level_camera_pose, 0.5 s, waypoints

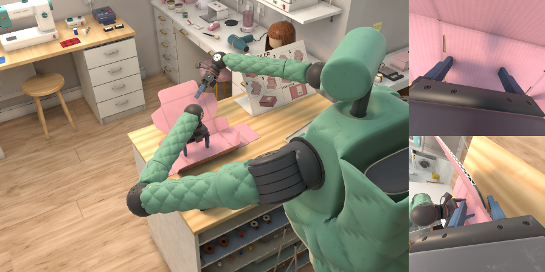R -81 1092 1663, -56 64 -52, 2 64 77, 47. L -91 1236 1430, 0 100 0, 88 0 48, 105. Base. Camera 1251, -3 63 78, 100 4 0
R480773666444564448502564577047 L477809608500600500588500548105 B500500500

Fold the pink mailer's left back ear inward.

R486769658451563440467550580030 L477811607500600500588500548105
